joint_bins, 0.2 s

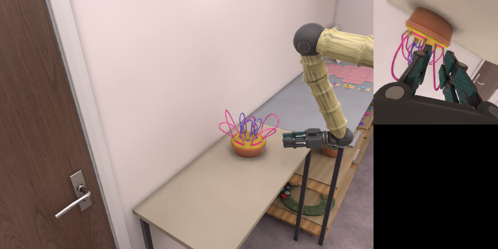R joints 103 1 -19 125 -27 105 -3, 648 -304 103, 93 31 -21, -35 92 -18, 26. Torso joints 740. Base. Camera 282 865 847, 56 -68 -48, -79 -61 -8

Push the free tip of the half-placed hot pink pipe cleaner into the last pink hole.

145 121 117 145 120 109 135 85 128 128 128 128
